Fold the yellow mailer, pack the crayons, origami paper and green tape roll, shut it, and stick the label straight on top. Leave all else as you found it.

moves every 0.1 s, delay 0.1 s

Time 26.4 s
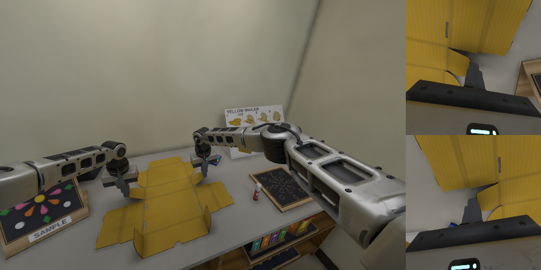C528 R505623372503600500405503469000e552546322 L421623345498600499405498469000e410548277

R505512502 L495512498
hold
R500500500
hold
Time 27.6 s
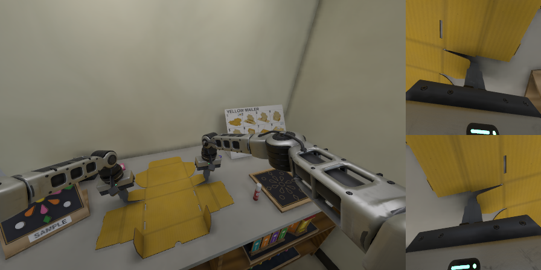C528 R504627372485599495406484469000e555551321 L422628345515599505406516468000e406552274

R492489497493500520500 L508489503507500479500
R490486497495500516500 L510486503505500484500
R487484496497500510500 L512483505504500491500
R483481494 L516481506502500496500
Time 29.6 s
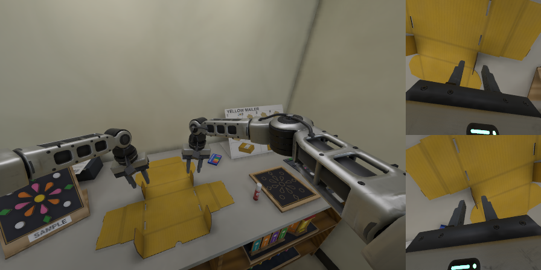C528 R492608361486599495401486491046e557538322 L444608344508599506406510469055e409538277

R513496458492541500540 L544515466503500508530
R513497457492542499500 L539530468503499508500
R514498456491542499500 L532540472503499508500e518507510
R513499457491542500500 L519539482502500505500
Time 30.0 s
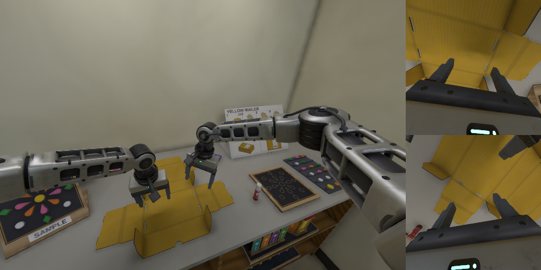C528 R498606343484598493414489550086e571534320 L460620331496599512405500468085e413538279

R513500456492542500500 L507530493501500502500
R512504457492542499500e524493491 L501524500
R510509459491541499500e517496493 L500522500
R506509473494528500500 L499519500
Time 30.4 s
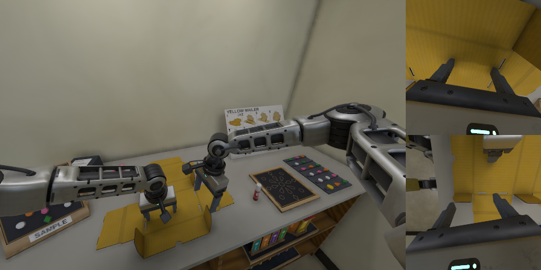C528 R503608325480598494459497591086e581532317 L462628330495599514405500468083e415543281

R502506491497512500500 L499519499
R500502501
hold
hold
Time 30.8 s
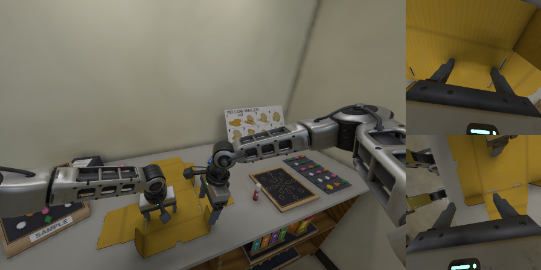C528 R503609322479598494469499595086e582532316 L462628330495599514405500468083e415543281

hold
R500501503
R500502504
R500502504
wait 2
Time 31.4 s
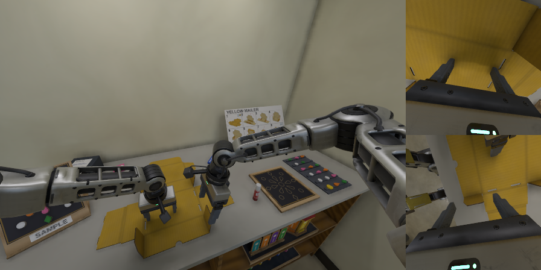C528 R503609323479598494469499595086e582532316 L462628330495599514405500468083e415543281

R500514503
R501528504
R502534504
R502532504
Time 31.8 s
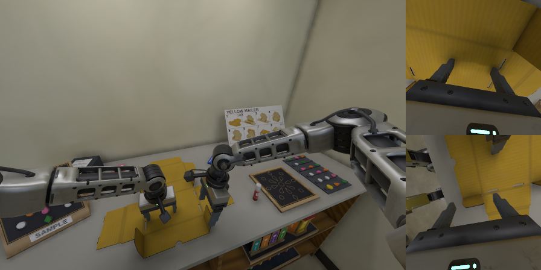C528 R504617323479598493469500595086e581537317 L462628330495599513405500468083e415543281

R501523504
R499511505
R498499507
R498491508
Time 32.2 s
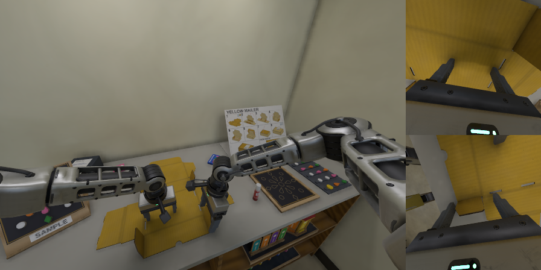C528 R504624324479598494469500595086e580539318 L462628330495599513405500468083e415543281

R497486509
R497485511
R495485515
R494487518
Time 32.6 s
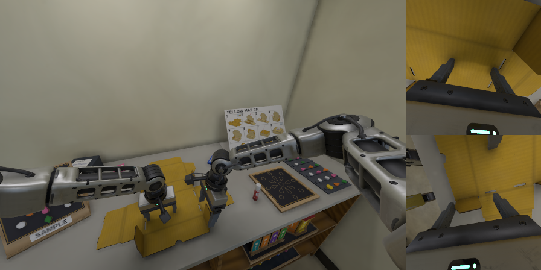C528 R503618327479598493469500595087e579537318 L462628330495599514405500468083e415543281

R493488520e494493502 L499519499
R493490523e491494503
R492494526e490495503
R491499526e488500504
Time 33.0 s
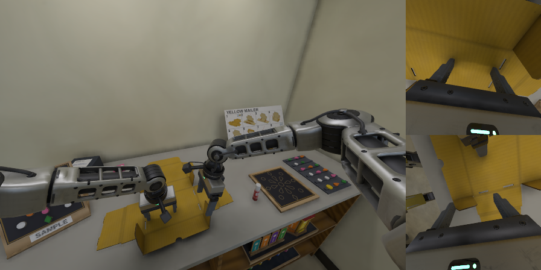C528 R501613334479597491469502595088e576535319 L462628331495599514405500468084e415544281

R491503526
R492507525
R493511523
R494514521
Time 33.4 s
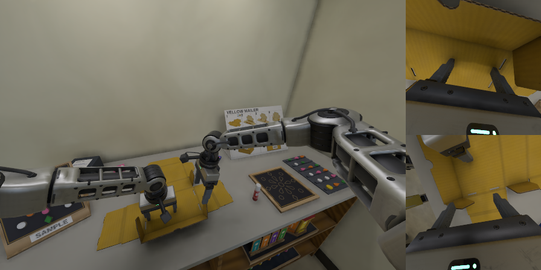C528 R498611342479597491469502595087e571536321 L462628330495599514405500468084e415544281

R494516520
R495517519 L498515498499501502500
R497515513 L500492497504500503500
L501466494510500504500
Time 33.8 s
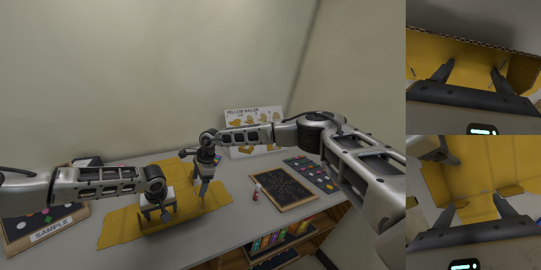C528 R495613350479597492469502595085e567538321 L462628330495599515405500467084e415542280

L504445487514500504500e488457492
L508447477514500505525
R501508498 L515470472514500506500
L521491474513500505500
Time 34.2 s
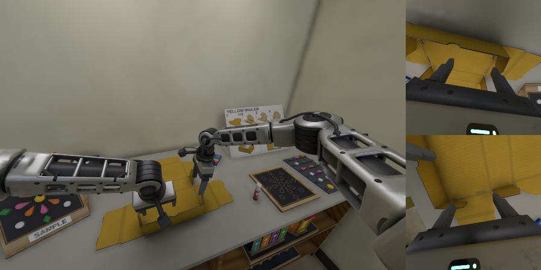C528 R495612350479597492469501595085e567538321 L465608322488593534406500467102e412526277

L517506483508500503500
L509513495
L502517501
L500516503
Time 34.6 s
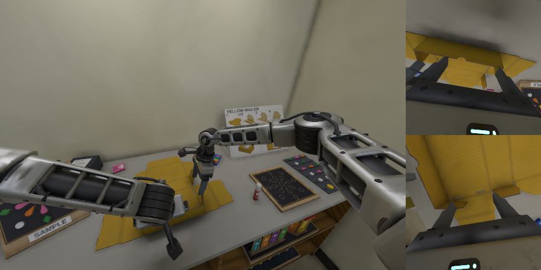C528 R495613350479597492469501595085e567538321 L471610316485589543406500467110e416529280

L499513503
L499514504
L499515504
hold
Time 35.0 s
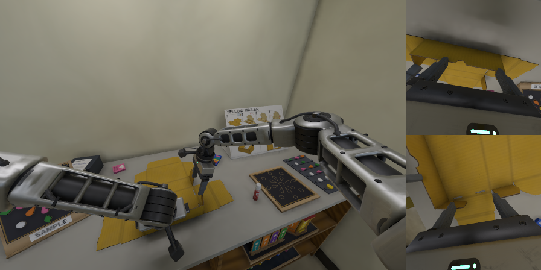C528 R495613351479597494469500595084e567538322 L470612317484588544406499467110e417530281

hold
R500509501 L499515505
R498509505 L498515506
R497508507 L498515507
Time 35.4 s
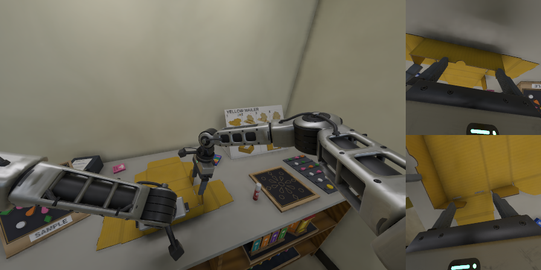C528 R495613352479597493469500595085e566538322 L470612318484588545406499467110e416530281

R497507508 L499515505
L499515504
hold
R499506504
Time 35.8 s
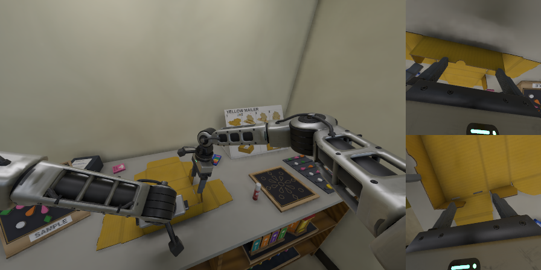C528 R494613353479597493469500595083e565539322 L470612319483588545406499466110e416530281

hold
R499504504
R499494504
R498484506
R492484520
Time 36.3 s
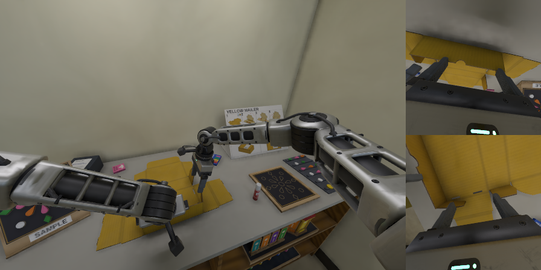C528 R494610354479597494469499595086e565537322 L470612319483588545406499466110e416530281

R487493533
R484503540
R485510537
R491520523
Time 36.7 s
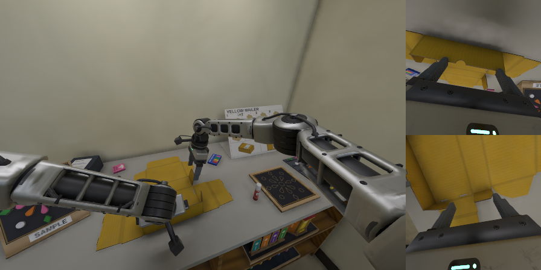C528 R488609368479597493469500595086e550541323 L470612320483588545406499466110e417530281

R497529509
R500534503
R500532501
R501522499
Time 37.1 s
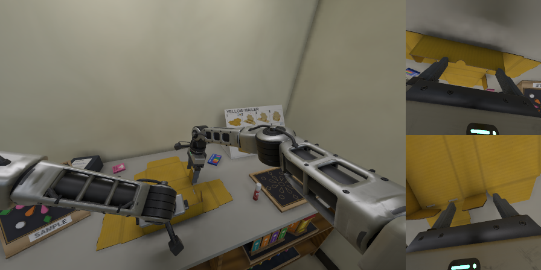C528 R487621370479597493469500595086e545549322 L470612320483588545406499466110e417530281

R502511498
R502500497
R502492496e510490502
R502487494e511485503
